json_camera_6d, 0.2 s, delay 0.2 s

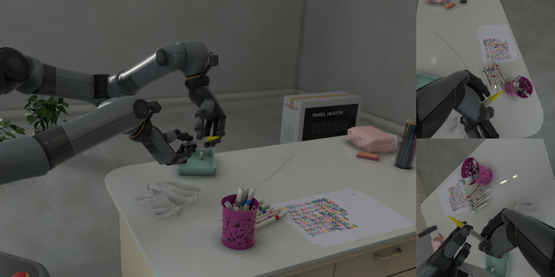R -48 13 1115, 65 -16 74, 21 98 3, 5, tips 17 35 124, 24 56 125, 6 57 125, -13 51 121. L -6 -1 1085, -22 88 -42, -65 -46 -60, 23, tips 17 -27 124, 25 -67 124, 6 -67 125, -13 -41 66. Camera 557, 3 -94 -33
{"right": {"position": [-0.048, 0.013, 1.115], "rotation": [0.727, -0.139, -0.673, 0.210, 0.977, 0.025], "gripper": 0.005, "thumb": [0.017, 0.035, 0.124], "index": [0.024, 0.056, 0.125], "middle": [0.006, 0.057, 0.125], "ring": [-0.013, 0.051, 0.121]}, "left": {"position": [-0.006, -0.001, 1.085], "rotation": [0.723, -0.139, -0.676, -0.653, -0.456, -0.605], "gripper": 0.023, "thumb": [0.017, -0.027, 0.124], "index": [0.025, -0.067, 0.124], "middle": [0.006, -0.067, 0.125], "ring": [-0.013, -0.041, 0.066]}}

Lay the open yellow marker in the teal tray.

{"right": {"position": [-0.048, 0.013, 1.115], "rotation": [0.727, -0.139, -0.673, 0.210, 0.977, 0.025], "gripper": 0.000, "thumb": [0.019, 0.045, 0.120], "index": [0.023, 0.050, 0.123], "middle": [0.006, 0.054, 0.123], "ring": [-0.012, 0.051, 0.121]}, "left": {"position": [-0.006, -0.001, 1.085], "rotation": [0.723, -0.139, -0.676, -0.653, -0.456, -0.604], "gripper": 0.012, "thumb": [0.017, -0.033, 0.124], "index": [0.025, -0.061, 0.124], "middle": [0.006, -0.058, 0.125], "ring": [-0.013, -0.041, 0.066]}}
